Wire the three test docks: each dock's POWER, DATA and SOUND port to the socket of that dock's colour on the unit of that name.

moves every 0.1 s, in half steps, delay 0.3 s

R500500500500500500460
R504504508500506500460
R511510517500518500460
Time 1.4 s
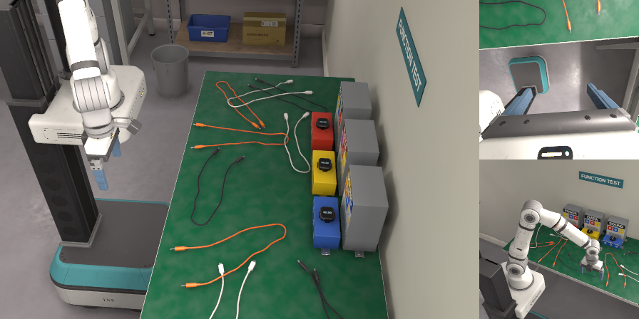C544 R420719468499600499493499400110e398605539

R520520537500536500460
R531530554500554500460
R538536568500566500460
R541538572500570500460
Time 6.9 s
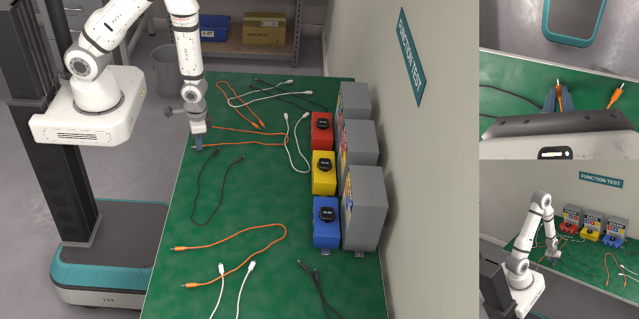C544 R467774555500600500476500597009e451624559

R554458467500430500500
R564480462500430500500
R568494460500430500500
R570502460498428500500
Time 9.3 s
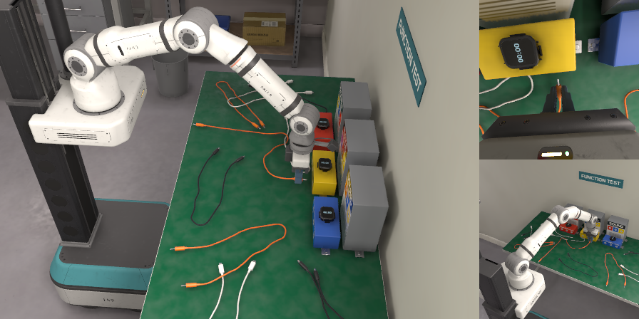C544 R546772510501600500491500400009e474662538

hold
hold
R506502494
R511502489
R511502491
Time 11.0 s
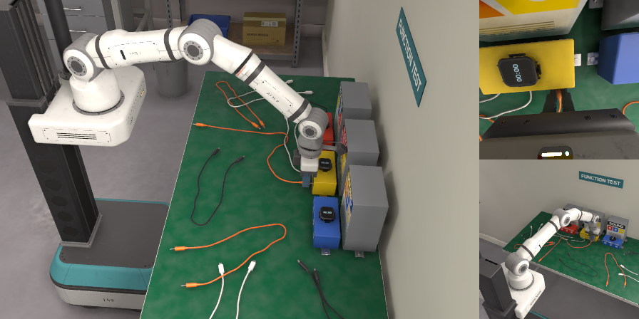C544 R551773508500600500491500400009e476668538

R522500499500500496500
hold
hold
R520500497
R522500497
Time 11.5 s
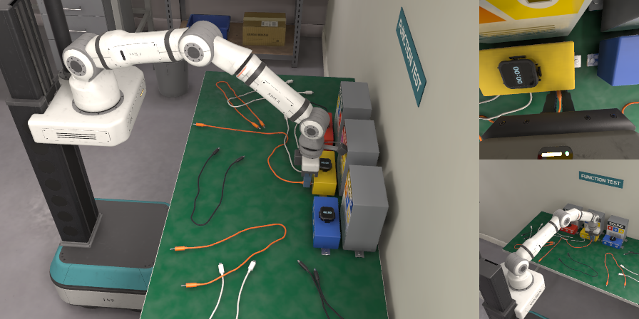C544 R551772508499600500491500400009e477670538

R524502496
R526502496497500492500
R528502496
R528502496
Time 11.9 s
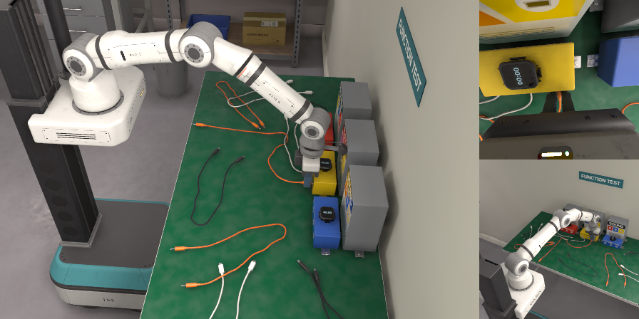C544 R552772508499600500491500400009e477671538

R526502498499500492500
R524502498
R516502499498500494500
R506500500498500496500
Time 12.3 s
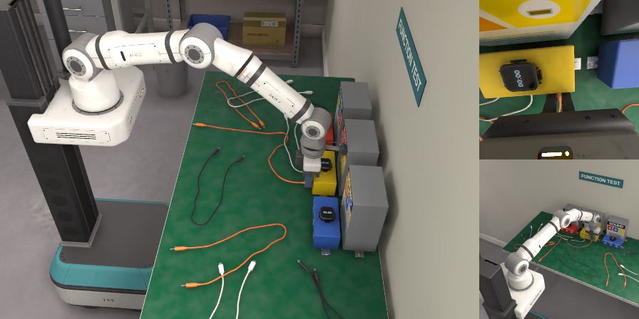C544 R552773508500600500491500400009e477671538

R502500500500500498500
R498500500
hold
R498500500500500500500
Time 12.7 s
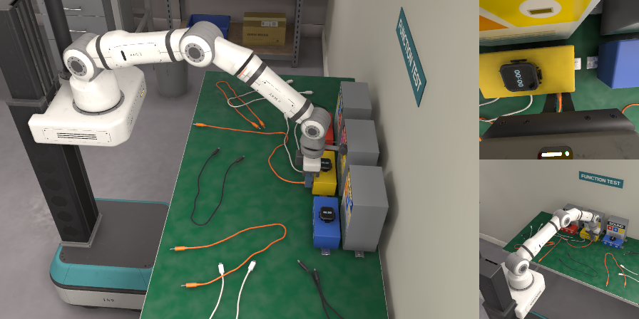C544 R552773508500600499491499400009e477670538

hold
hold
R498500500500500500516
hold
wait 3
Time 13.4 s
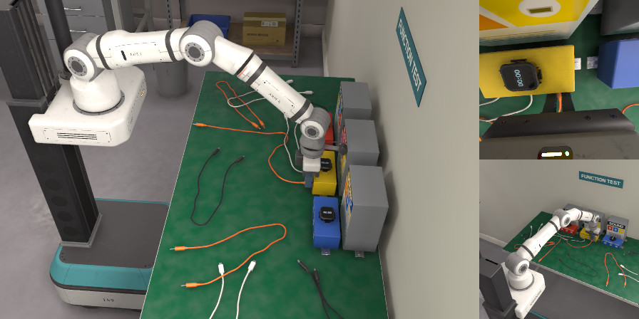C544 R552773508500600499491499400010e476669538

hold
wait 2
R496484500
R492464501
R480438507500494500500
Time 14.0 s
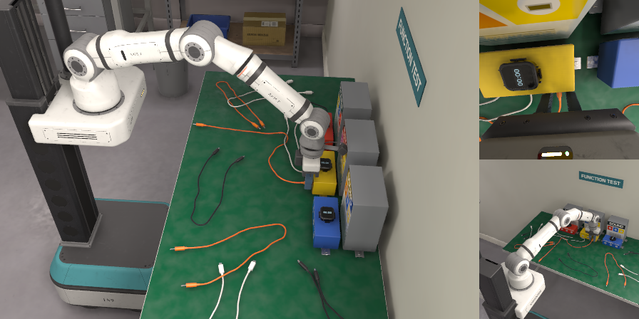C544 R552773508500600499491499400025e476669538

R469428516500484500500
R452448535500462500500
R437482552500442502500
R430500561500432502500
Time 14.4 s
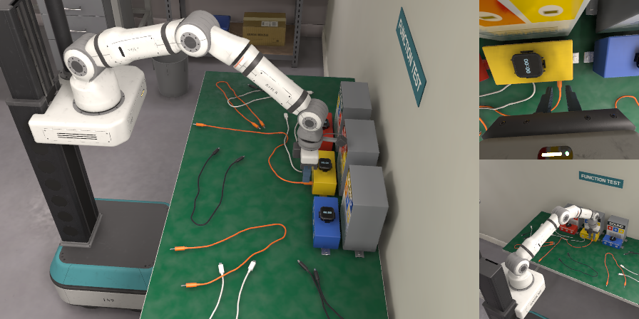C544 R547760510501600499500499400025e472658540

R430504561500428500500
R430504561500428500500
R432504560500430502500
R432504560500430502500
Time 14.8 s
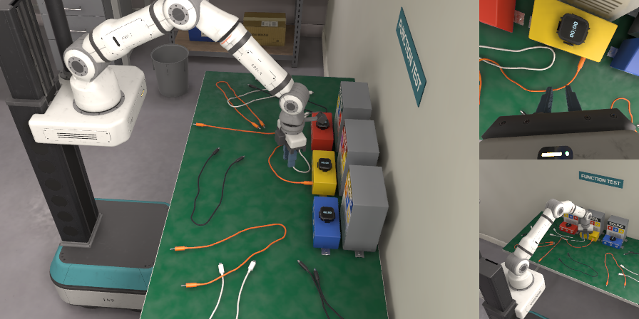C544 R532760523501600499550499413025e466643546

R432504560500430500500
R430504561500430500500
R432504560500428502500
R432504560500428502500
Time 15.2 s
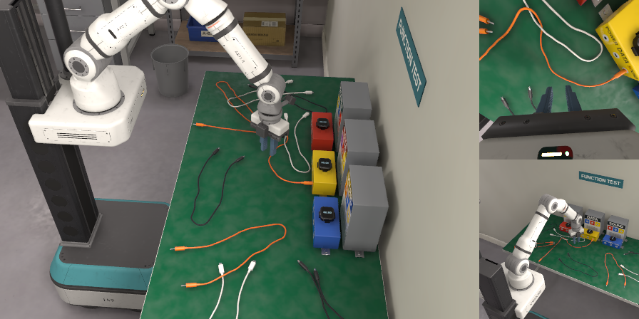C544 R519761535501600499583499444025e459633552

R432504560502430502500
R430504561502430500500
R430504561500430500500
R430504561500430500500
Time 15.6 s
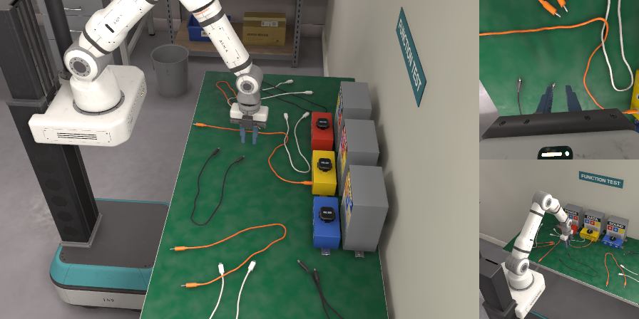C544 R504762548500600499600500495025e454626559

R432504560500430502500
R432504560500430502500
R432504560500430500500
R432504560502428500500
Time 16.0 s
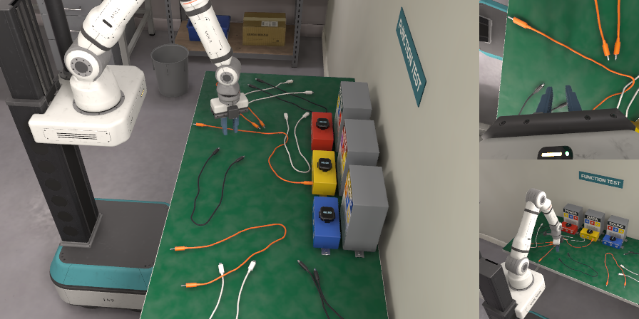C544 R489763561500600499589500546025e449621566

R432504560502430502500
R436504558500434500500
R439504554500440500500
R454502539500454500500
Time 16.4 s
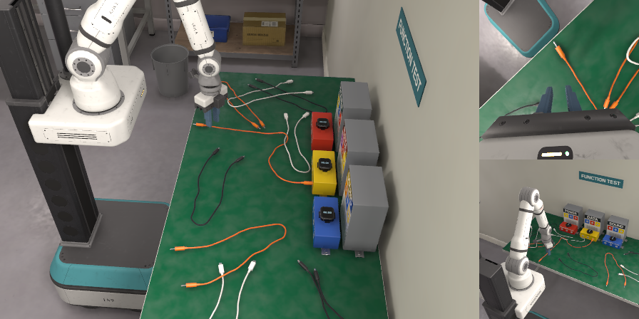C544 R474764574500600500553500585025e444617574

R471502524500470502500
R487502511502486502500
hold
R500500500
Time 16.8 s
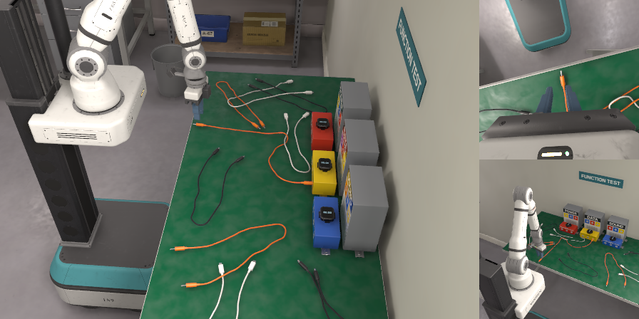C544 R464764583500600499520501598025e442616581

hold
hold
R504510502
R508524501500498500500
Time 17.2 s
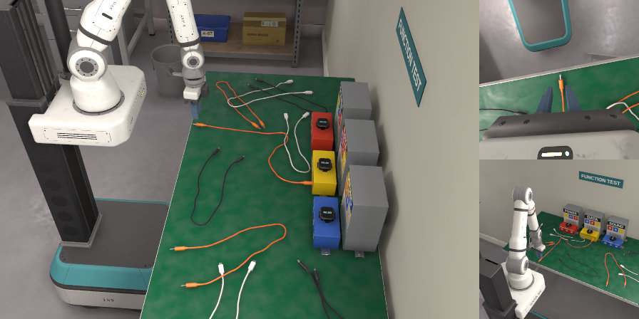C544 R464764584500600500519500598025e442616581

R510538503
R510546503498498500500
R506542502
R504530500
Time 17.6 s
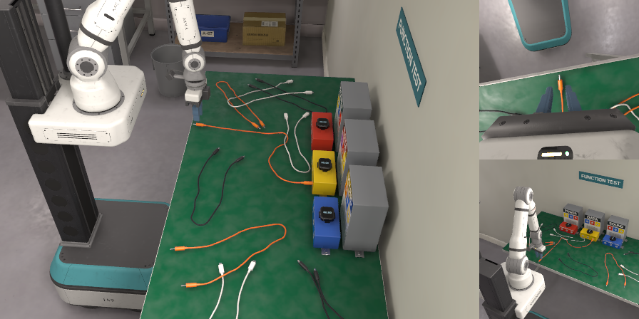C544 R465769584500600500518500598025e447620582

R500518500
R498512500
R500508500
hold
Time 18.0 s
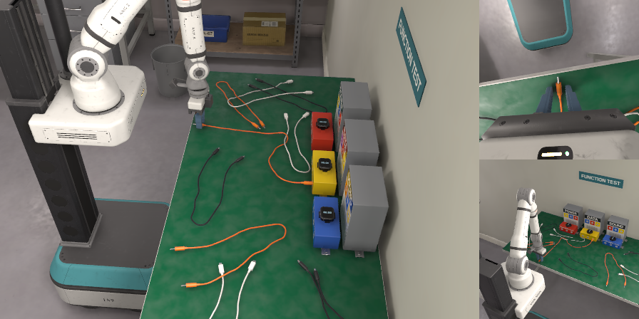C544 R466776584500600500517501598025e454626583

R500502500500500500475
hold
hold
hold
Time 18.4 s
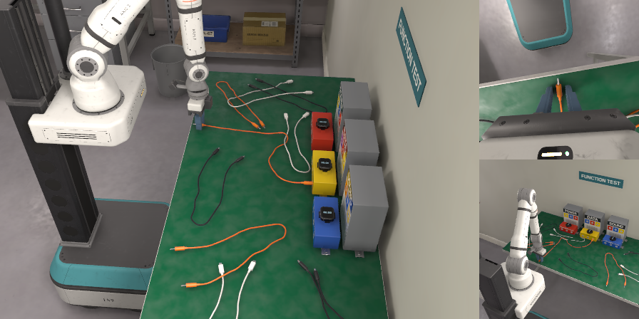C544 R466777584500600500517500598025e455626583

hold
R502502494
hold
hold
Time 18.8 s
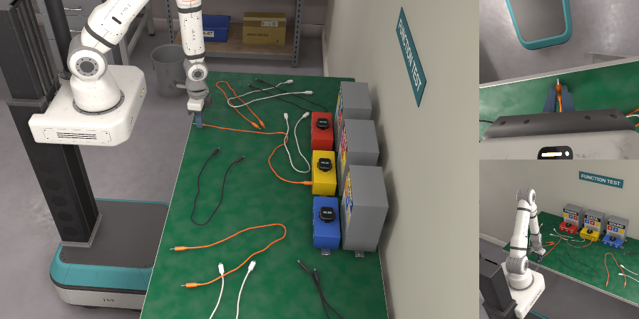C544 R466777585501600500518500598009e455626584

R502486494
R503466492500506502500
R507440488500524500500
R509426479500542500500
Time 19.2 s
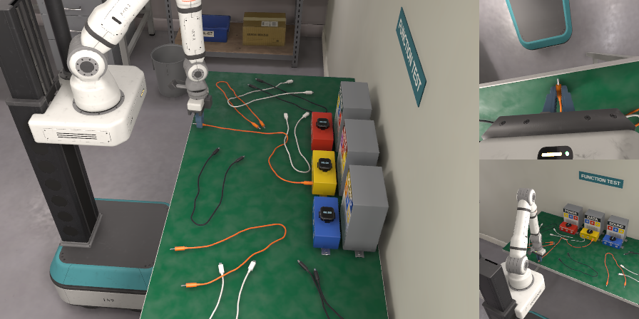C544 R466776585500600500517500598009e454625583

R514432469500558500500
R516450465500568500500
R518464463500572500500
R518472463500572500500
